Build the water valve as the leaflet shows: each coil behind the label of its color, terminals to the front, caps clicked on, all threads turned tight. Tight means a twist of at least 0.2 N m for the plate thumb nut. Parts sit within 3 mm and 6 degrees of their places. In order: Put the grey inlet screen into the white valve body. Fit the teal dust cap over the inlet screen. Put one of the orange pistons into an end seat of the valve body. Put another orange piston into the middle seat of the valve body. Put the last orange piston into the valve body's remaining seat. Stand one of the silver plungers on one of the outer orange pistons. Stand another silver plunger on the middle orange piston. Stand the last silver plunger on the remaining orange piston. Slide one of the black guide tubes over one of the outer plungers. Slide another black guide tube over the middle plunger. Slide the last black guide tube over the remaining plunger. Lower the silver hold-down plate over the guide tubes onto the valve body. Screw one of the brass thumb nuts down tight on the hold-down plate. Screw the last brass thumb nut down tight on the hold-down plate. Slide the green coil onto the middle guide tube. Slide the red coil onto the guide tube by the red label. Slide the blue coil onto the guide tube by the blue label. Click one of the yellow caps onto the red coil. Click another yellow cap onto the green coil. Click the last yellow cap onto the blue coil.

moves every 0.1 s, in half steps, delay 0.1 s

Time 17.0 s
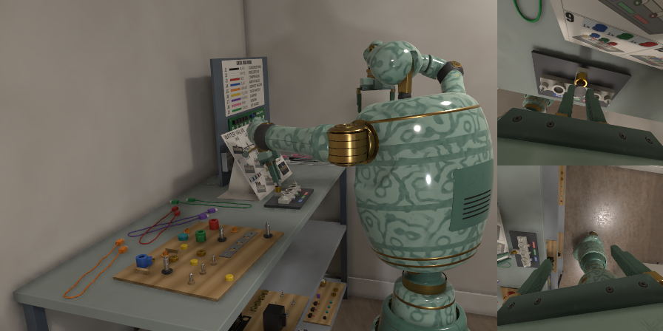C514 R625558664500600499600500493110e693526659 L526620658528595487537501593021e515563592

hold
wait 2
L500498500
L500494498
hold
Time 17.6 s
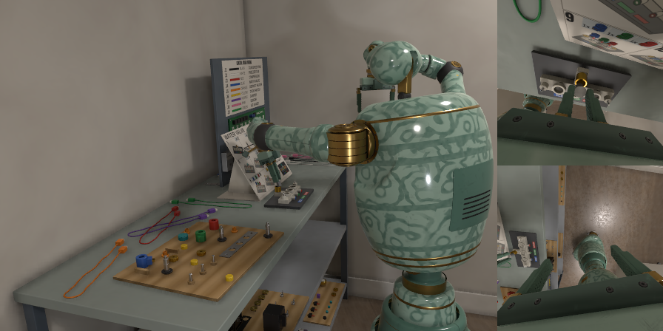C514 R625558664500600499600500493110e693526659 L526620657528595487537501593021e515563592

hold
hold
hold
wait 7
L500496500503500505500
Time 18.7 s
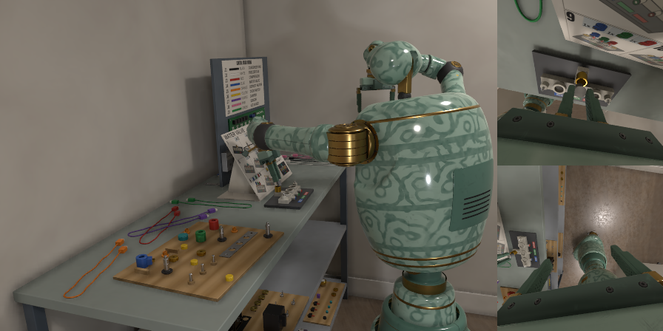C514 R625558664500600499600500493110e693526659 L526620657528595487537501593021e515562592

L500494500507500512500
L500492500512500517500
L500494500514500520500
L500496500515500524500
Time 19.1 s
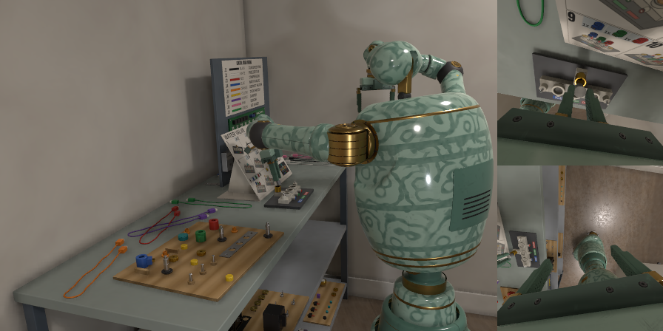C514 R625558664500600499600500493110e693526659 L526619658519598494537499593021e512561589

L500498500516500527500
L500498498515500522500
L499498498512500517500
hold
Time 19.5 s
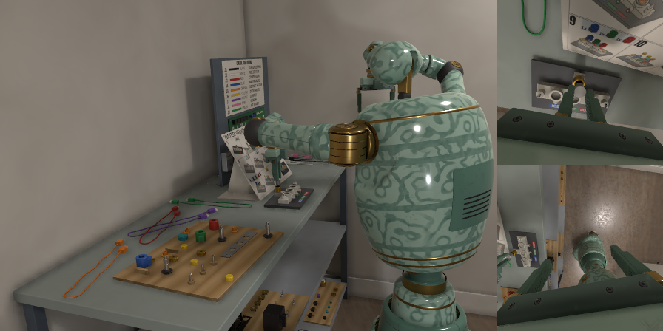C514 R625558664500600499600500493110e693526659 L526619658501600505538495593021e508557585

L500500500501500502500
hold
hold
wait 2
L500504500
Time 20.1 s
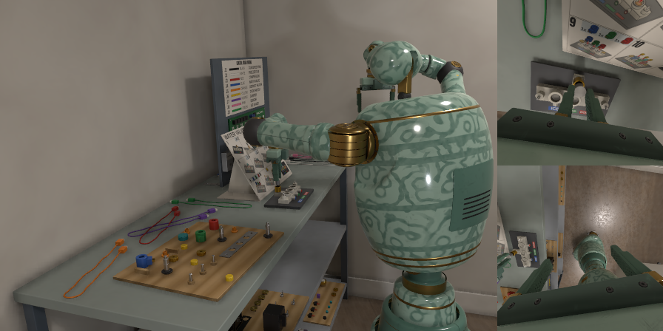C514 R625558664500600499600500493110e693526659 L526619658499600507538494592021e507557584

L500508500
L500508500
L500508500
L500510498
